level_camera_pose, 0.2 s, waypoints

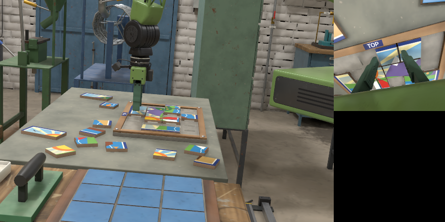R -71 366 1530, 0 100 0, 3 0 100, 60. Base. Camera 391, 2 24 97, 100 -8 0
R482591633500600500503500600060 B500500500

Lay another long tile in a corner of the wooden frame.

R478589639500600500507500600060
